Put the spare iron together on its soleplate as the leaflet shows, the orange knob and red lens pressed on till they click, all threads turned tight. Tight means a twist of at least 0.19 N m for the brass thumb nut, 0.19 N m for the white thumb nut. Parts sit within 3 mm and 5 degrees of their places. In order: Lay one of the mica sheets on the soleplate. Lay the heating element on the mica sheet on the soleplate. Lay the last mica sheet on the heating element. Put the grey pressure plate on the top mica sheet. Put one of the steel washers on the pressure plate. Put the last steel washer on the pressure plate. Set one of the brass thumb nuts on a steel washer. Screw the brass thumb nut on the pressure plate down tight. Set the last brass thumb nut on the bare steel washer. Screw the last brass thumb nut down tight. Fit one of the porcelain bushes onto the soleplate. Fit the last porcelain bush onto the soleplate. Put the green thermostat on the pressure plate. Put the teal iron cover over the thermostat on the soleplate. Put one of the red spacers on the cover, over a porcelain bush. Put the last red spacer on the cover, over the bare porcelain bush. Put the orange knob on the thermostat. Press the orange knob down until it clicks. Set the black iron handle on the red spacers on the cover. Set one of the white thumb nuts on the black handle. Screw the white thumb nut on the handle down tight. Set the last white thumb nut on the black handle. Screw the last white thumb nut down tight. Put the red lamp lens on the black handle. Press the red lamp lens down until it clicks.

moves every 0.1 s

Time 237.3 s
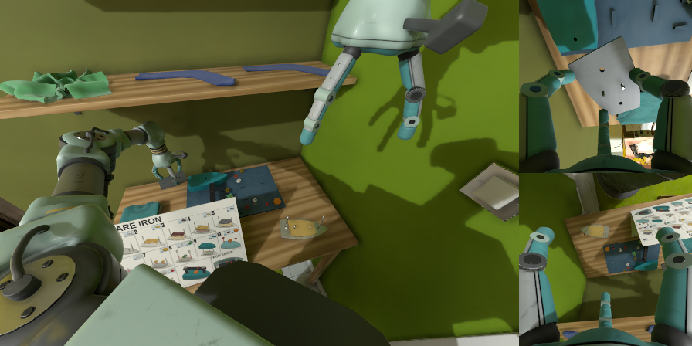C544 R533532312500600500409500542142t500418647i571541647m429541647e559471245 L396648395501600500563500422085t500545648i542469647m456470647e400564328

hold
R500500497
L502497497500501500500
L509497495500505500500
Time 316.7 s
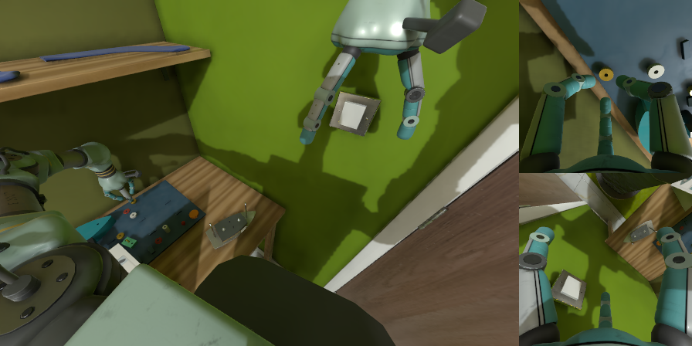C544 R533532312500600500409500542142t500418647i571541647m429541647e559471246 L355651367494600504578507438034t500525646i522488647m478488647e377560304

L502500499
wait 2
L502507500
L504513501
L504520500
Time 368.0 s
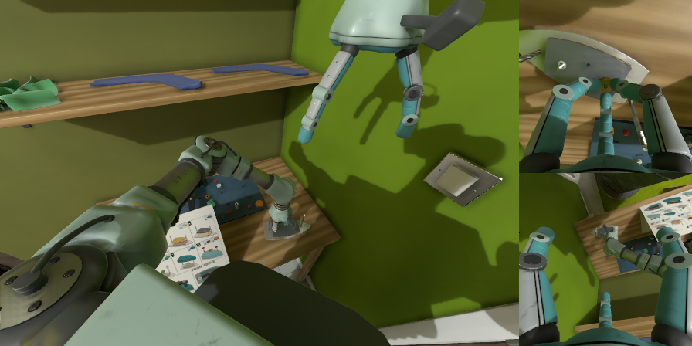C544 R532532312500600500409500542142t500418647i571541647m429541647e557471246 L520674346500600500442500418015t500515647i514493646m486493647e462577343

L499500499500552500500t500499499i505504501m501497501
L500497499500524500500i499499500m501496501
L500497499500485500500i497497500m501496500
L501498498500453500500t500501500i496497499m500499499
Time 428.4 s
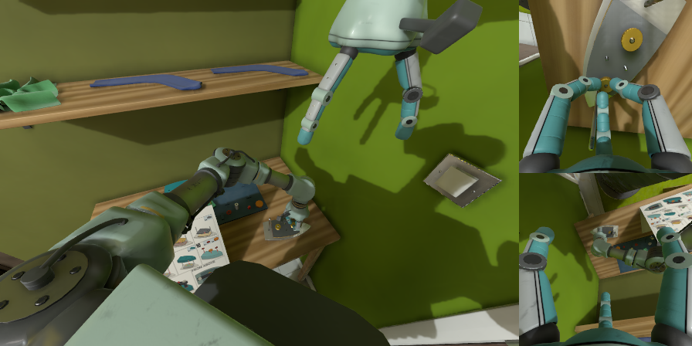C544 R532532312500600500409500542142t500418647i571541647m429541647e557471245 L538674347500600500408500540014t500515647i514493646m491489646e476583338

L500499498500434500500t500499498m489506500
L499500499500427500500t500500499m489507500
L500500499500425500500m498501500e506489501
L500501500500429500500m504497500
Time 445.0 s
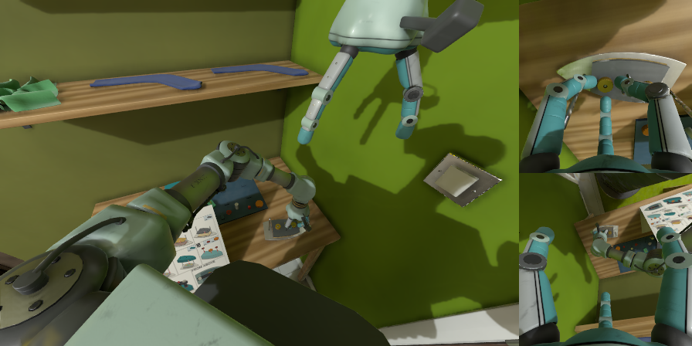C544 R532532312500600500409500542142t500418647i571541647m429541647e557471245 L538674348500600500427500431030t500523647i520489647m480489647e479579339

Lt500492500i493504500m507504500
hold
Li494503499
hold
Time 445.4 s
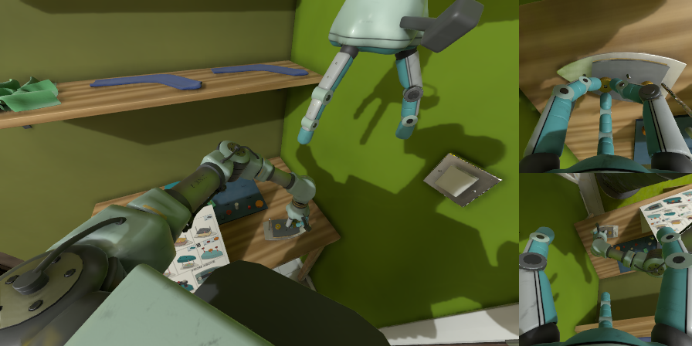C544 R532532312500600500409500542142t500418647i571541647m429541647e557471245 L538674348500600500427500432015t500515647i513492647m486492647e479579339

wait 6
L500500498
L500503498
L500505498500504500500
L500506499500523500500e502504498
L500505498500546500500m500499500e500506498
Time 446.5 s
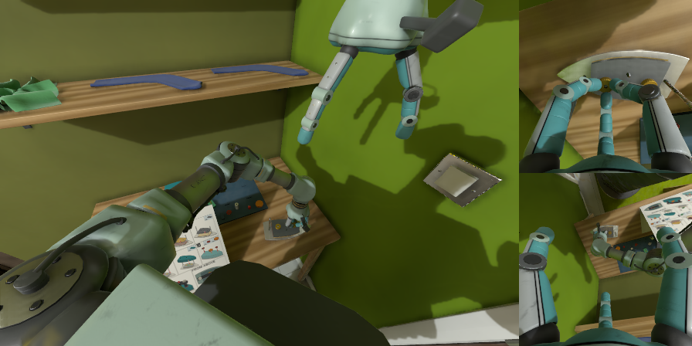C544 R532532312500600500409500542142t500418647i571541647m429541647e558471246 L538674348500600500419500442014t500515647i513492646m487494646e479579339

L500505498500563500500m499497501e498508498
L499505498500569500500m499495502e497508499
L499504498500570500500m498493503
L499504497500567500500m497491504
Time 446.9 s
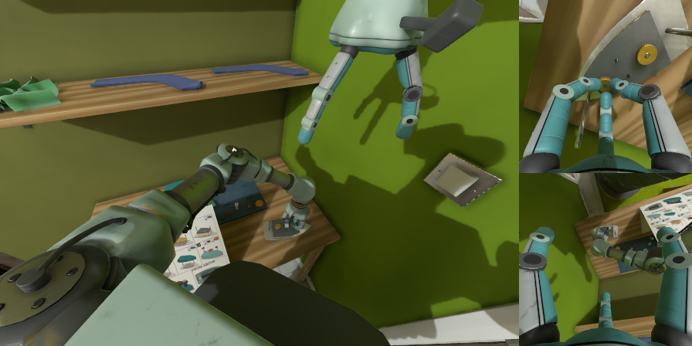C544 R532532312500600500409500542142t500418647i571541647m429541647e558471246 L538674348500600501402500518013t500515647i513492646m488494645e478581339

L500504497499548500500m496489505
Lm494488505
L500505497499508501500m492488505
L500505497m489489505
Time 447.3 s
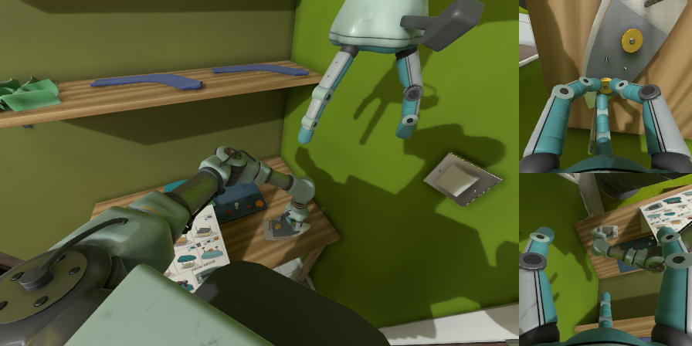C544 R532532312500600500409500542142t500418647i571541647m429541647e558471246 L538675348500600500412500548020t500515647i513492646m483484650e477583339

Lm498503500
Lt500501500i501500501m503511496
L500499498m504510496
L500497498500496500500i502499501
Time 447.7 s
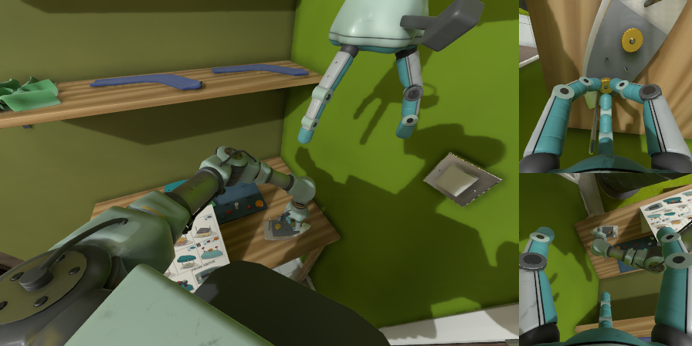C544 R532532312500600500409500542142t500418647i571541647m429541647e557471246 L538674348500600500412500548017t500516647i513492647m484492647e477582339

L500497498500477500500t500501500i502499501
L500499499500455500500i500499500
L500500499501438500500t500499500i499500500
L500500498501432500500t500499500e506490501
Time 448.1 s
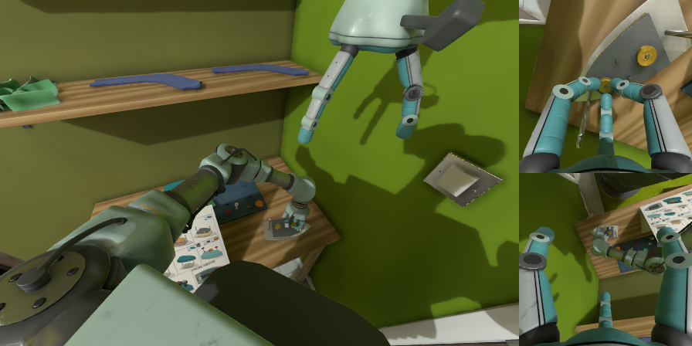C544 R532532312500600500409500542142t500418647i571541647m429541647e557471245 L538674347500600500400500498017t500516647i514492647m484493647e477581339

L501500498500430500500
L500500499500434500500
L500504499500453500500
L500506499500479500500
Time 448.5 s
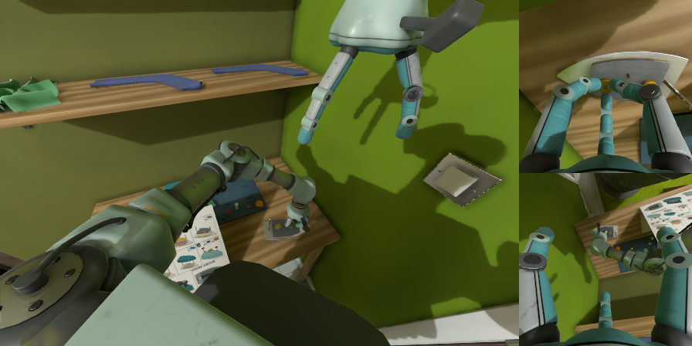C544 R532532312500600500409500542142t500418647i571541647m429541647e557471246 L538674347500600500425500434016t500515647i513492647m484493647e479579339

L500506499500515500500
L499504498500544500500
L499503498500563500500e497507499
L499503499500570500500i500501499
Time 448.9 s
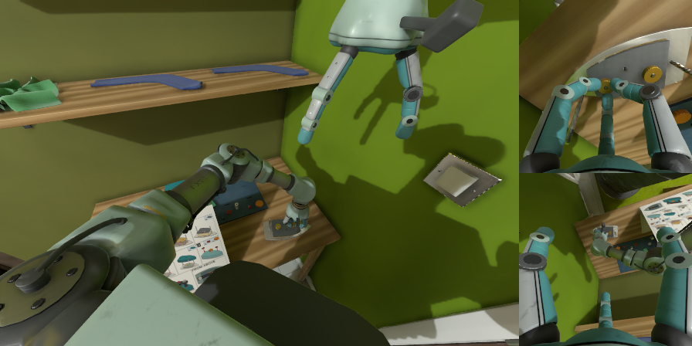C544 R532532312500600500409500542142t500418647i571541647m429541647e558471246 L538675348500600500403500476016t500515647i513492647m484495646e478580339

L499503499500571500500
L499503499500568500500i500502498
L499500499500549500500
L500498498500522500500
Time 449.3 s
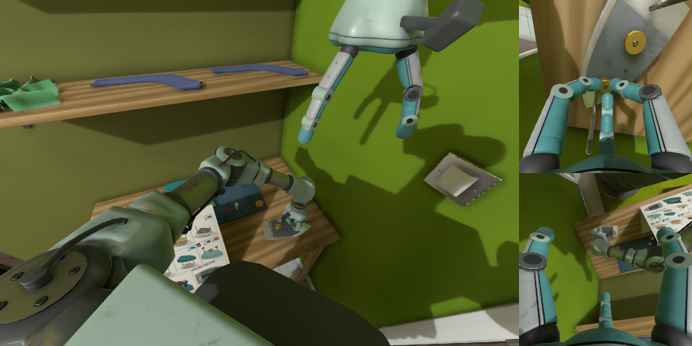C544 R532532312500600500409500542142t500418647i571541647m429541647e557471246 L538674348500600500411500545015t500516647i513493645m485495646e477583339

L500497498500486500500e502494501
L501498498500457500500i500499502m500499500
L500499498500438500500m500501500
L500501498500431500500i500499501m500501500e507491501
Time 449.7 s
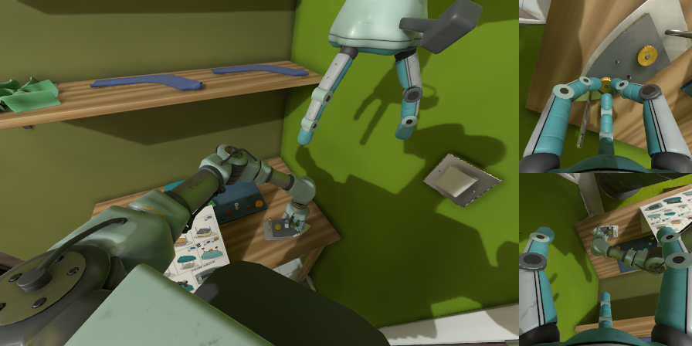C544 R532532312500600500409500542142t500418647i571541647m429541647e557471246 L538674347500600500400500498016t500515647i514493647m485494647e477581339

L500500499500430500500
L500500499500434500500
L500503499500453500500
L500506499500479500500m500501499
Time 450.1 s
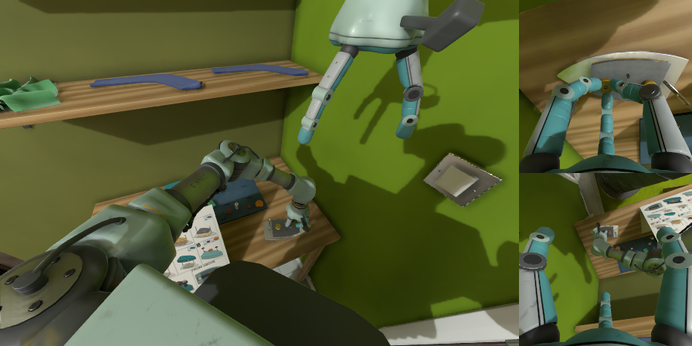C544 R532532312500600500409500542142t500418647i571541647m429541647e557471245 L538674347500600500425500434016t500515647i513493647m484494647e479578339

L500506499500516500500m500502499
L499504498500545500500
L499503498500563500500e497507499
L499503499500570500500
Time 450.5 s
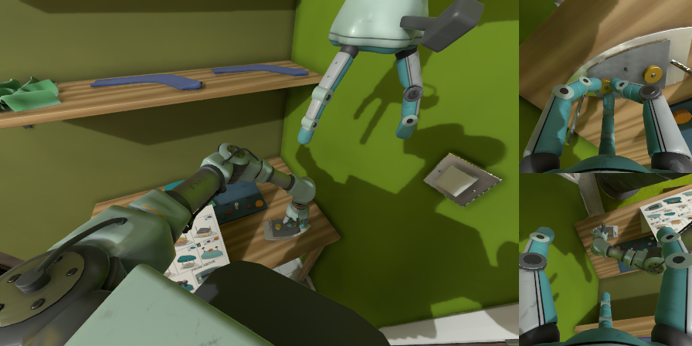C544 R532532312500600500409500542142t500418647i571541647m429541647e557471246 L538675348500600500403500476016t500515647i513492647m484497645e478580339

L499503499500571500500
L499503499500568500500
L499500499500548500500
L500498499500522500500
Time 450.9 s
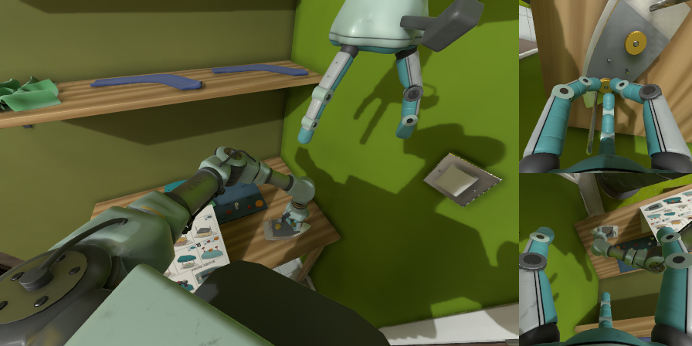C544 R532532312500600500409500542142t500418647i571541647m429541647e558471246 L538674348500600500410500545016t500516647i514492647m484497646e477583339

L500497499500486500500
L500498498500457500500e505490502
L500499498500438500500
L500500498500431500500
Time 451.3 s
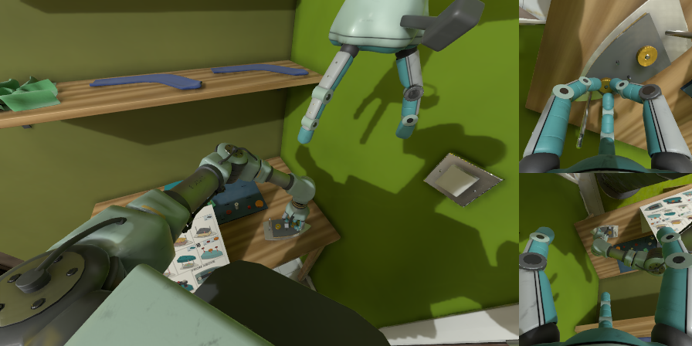C544 R532532312500600500409500542142t500418647i571541647m429541647e557471245 L538674347500600500400500498016t500515647i514492647m484496646e477580339

L500500499500430500500
L500501498500434500500
L500503499500453500500
L500505499500479500500
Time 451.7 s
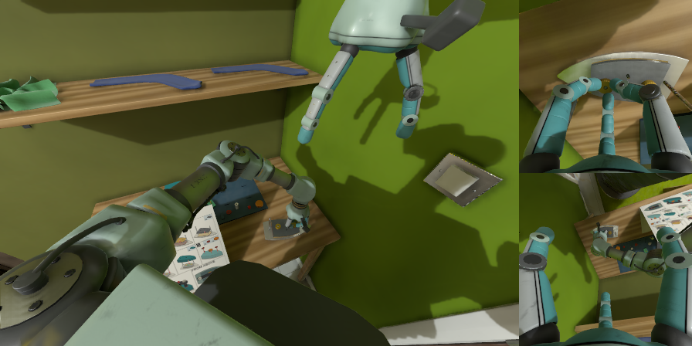C544 R532532312500600500409500542142t500418647i571541647m429541647e557471245 L538674347500600500425500434015t500515647i514492647m485496645e479578339

L500506500500516500500
L499505499500545500500e499506498
L499504498500563500500e498506499
L499504498500570500500
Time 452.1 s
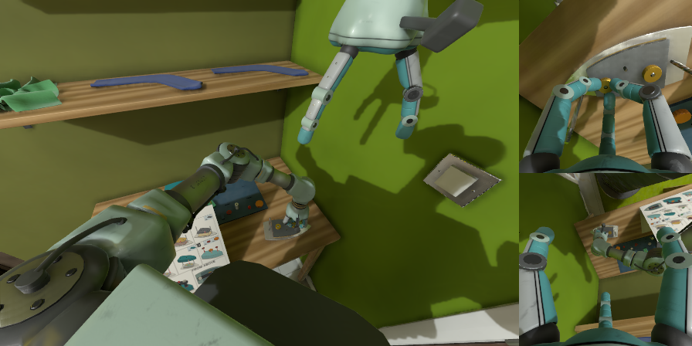C544 R532532312500600500409500542142t500418647i571541647m429541647e558471246 L538675348500600501403501476015t500515647i514492647m485499644e478580339

L500504498500571500500
L500503498500568501500
L500501498500548501500
L500498498500522500500i499500500
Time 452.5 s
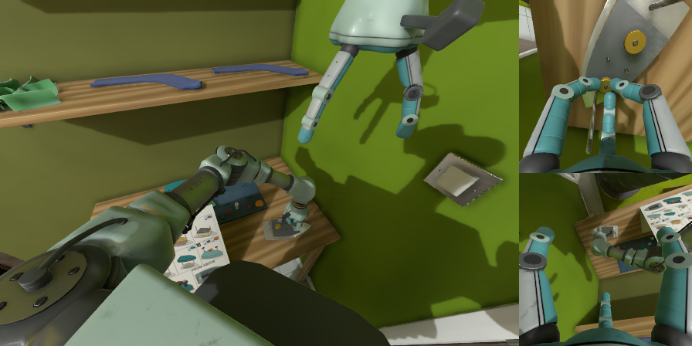C544 R532532312500600500409500542142t500418647i571541647m429541647e558471246 L538674348500600501410500544014t500515647i514492647m486499644e477582339

L500498498499486500500
L500498498500457500500
L500500498500438500500e506490501
L500500498500432500500
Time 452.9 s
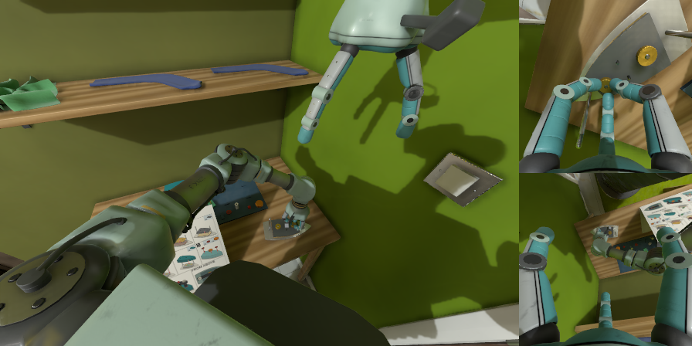C544 R532532312500600500409500542142t500418647i571541647m429541647e557471245 L538674347500600500400500498015t500515647i513492647m485496645e477581339

L500500498500430500500i501500500
L500501498500434500500
L500503499500453500500
L500505499500479500500
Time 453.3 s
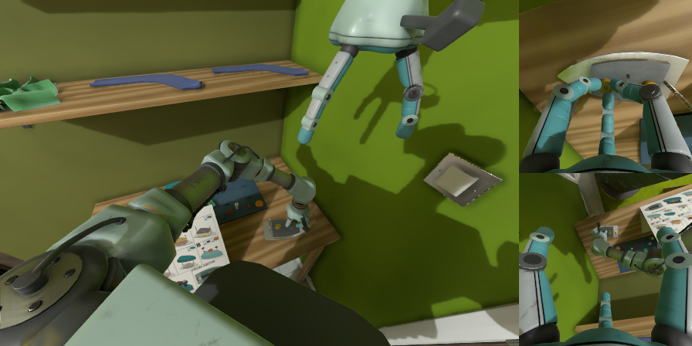C544 R532532312500600500409500542142t500418647i571541647m429541647e557471245 L538674347500600500425500434015t500515647i514492647m485496645e479578339

L500505499500516500500
L499505499500545500500
L499504498500563500500e497509498
L499504499500569500500e498506499
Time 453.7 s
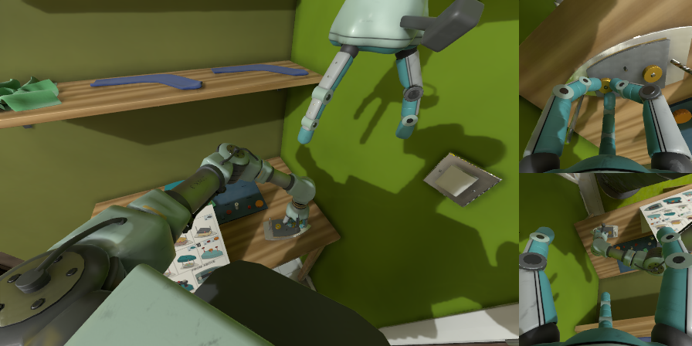C544 R532532312500600500409500542142t500418647i571541647m429541647e558471246 L538675348500600501403500476015t500515647i514492647m485499644e478580339

L499504498500571500500
L500503499500568500500i499500500
L500501498500549500500
L500498498500522501500i498500500
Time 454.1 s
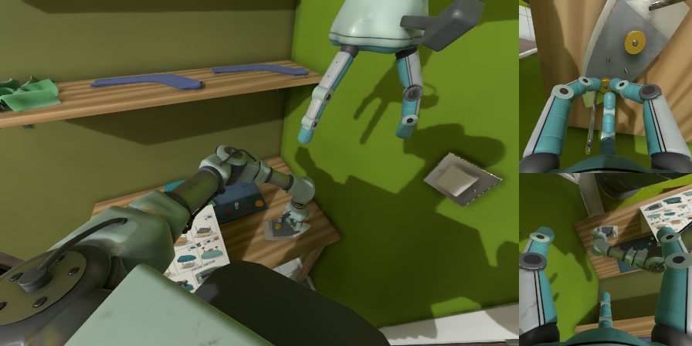C544 R532532312500600500409500542142t500418647i571541647m429541647e558471246 L538674348500600500411500545014t500515647i513492647m486499644e477582339

L500498498500485500500
L500498498500457500500
L500500498500438500500i501500500
L500500498500432500500e507490501
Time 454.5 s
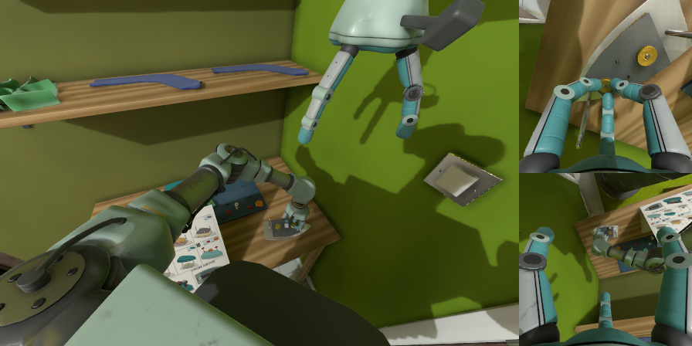C544 R532532312500600500409500542142t500418647i571541647m429541647e557471245 L538674347500600500400500498015t500515647i513492647m485496645e477581339

L501500498500430500500
L500500499500434500500
L500503499500453500500
L500506500500479500500
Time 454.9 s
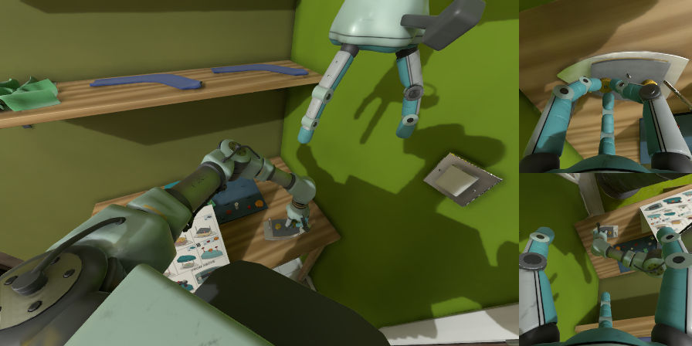C544 R532532312500600500409500542142t500418647i571541647m429541647e557471245 L538674347500600500425500434015t500515647i513492647m485496645e479578339

L500506499500516500500
L499505498500545500500
L499504497499563500500
L499504498499570500500e497508498
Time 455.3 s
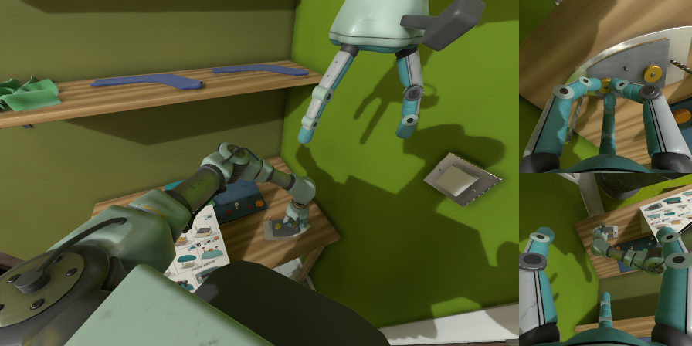C544 R532532312500600500409500542142t500418647i571541647m429541647e558471246 L538674348500600500403500476015t500515647i513492647m485499644e478580339

L499504498499571500500
L500504498500568500500
L500504498500548500500
L500504498500526500500
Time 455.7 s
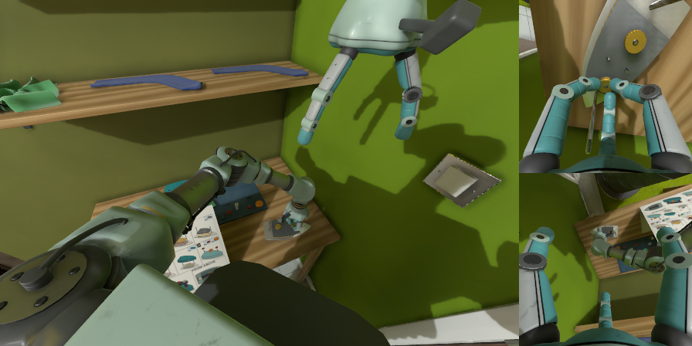C544 R532532312500600500409500542142t500418647i571541647m429541647e558471246 L538675348500600500410500544015t500515647i514492647m485500644e477583338

Li499501499
hold
Li498501499
hold
L499501497
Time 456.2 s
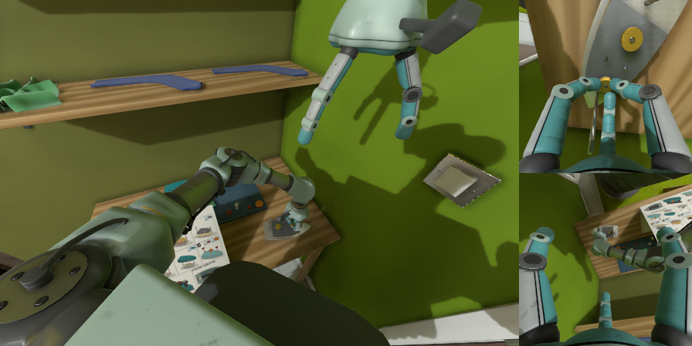C544 R532532312500600500409500542142t500418647i571541647m429541647e558471246 L538675348501600500412500548014t500515647i513493646m486500644e477583339

L499498497500497500500
L500497497500478500500
L500498498500455500500i501499501
L500499498500438500500e507489502
